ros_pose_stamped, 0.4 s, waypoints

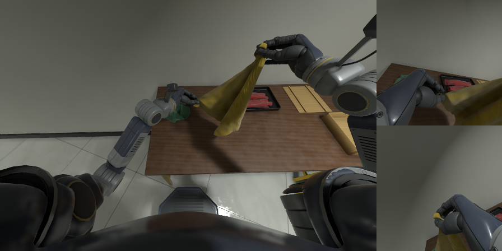R 478 -209 487, 50 81 -30, 87 -46 19, 0, tips 15 44 122, 21 55 125, 4 54 125, -13 50 122, -27 52 109. L 498 -38 261, 14 -84 -52, -99 -17 0, 0, tips 14 -40 125, 22 -51 126, 3 -48 126, -13 -47 122, -28 -49 109. Base. Head 0 57. Camera 103 -1 674, 54 0 -84, 0 -100 0
right_pose: {position: {x: 0.4784, y: -0.2090, z: 0.4866}, orientation: {x: -0.661, y: -0.460, z: -0.543, w: 0.237}}
right_gripper: {position: 0.0000}
right_thumb: {thumb_x: 0.0148, thumb_y: 0.0443, thumb_z: 0.1225}
right_index: {index_x: 0.0206, index_y: 0.0549, index_z: 0.1254}
right_middle: {middle_x: 0.0038, middle_y: 0.0539, middle_z: 0.1247}
right_ring: {ring_x: -0.0128, ring_y: 0.0502, ring_z: 0.1219}
right_little: {little_x: -0.0273, little_y: 0.0517, little_z: 0.1094}
left_pose: {position: {x: 0.4979, y: -0.0378, z: 0.2611}, orientation: {x: 0.667, y: -0.564, z: 0.372, w: 0.315}}
left_gripper: {position: 0.0000}
left_thumb: {thumb_x: 0.0144, thumb_y: -0.0404, thumb_z: 0.1250}
left_index: {index_x: 0.0218, index_y: -0.0507, index_z: 0.1257}
left_middle: {middle_x: 0.0032, middle_y: -0.0484, middle_z: 0.1260}
left_ring: {ring_x: -0.0127, ring_y: -0.0473, ring_z: 0.1218}
left_little: {little_x: -0.0277, little_y: -0.0486, little_z: 0.1088}
base: {forward: 0.0000, left: 0.0000, turn_left: 0.000}
head: {pan: 0.002, tilt: 0.999}

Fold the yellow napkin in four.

right_pose: {position: {x: 0.4785, y: -0.2090, z: 0.4866}, orientation: {x: -0.661, y: -0.460, z: -0.543, w: 0.237}}
right_thumb: {thumb_x: 0.0165, thumb_y: 0.0512, thumb_z: 0.1203}
right_index: {index_x: 0.0205, index_y: 0.0489, index_z: 0.1228}
right_middle: {middle_x: 0.0041, middle_y: 0.0532, middle_z: 0.1235}
right_ring: {ring_x: -0.0127, ring_y: 0.0504, ring_z: 0.1218}
right_little: {little_x: -0.0274, little_y: 0.0517, little_z: 0.1094}
left_pose: {position: {x: 0.4980, y: -0.0378, z: 0.2610}, orientation: {x: 0.666, y: -0.564, z: 0.373, w: 0.316}}
left_thumb: {thumb_x: 0.0169, thumb_y: -0.0567, thumb_z: 0.1191}
left_index: {index_x: 0.0204, index_y: -0.0417, index_z: 0.1224}
left_middle: {middle_x: 0.0041, middle_y: -0.0435, middle_z: 0.1235}
left_ring: {ring_x: -0.0127, ring_y: -0.0472, ring_z: 0.1218}
left_little: {little_x: -0.0278, little_y: -0.0493, little_z: 0.1092}
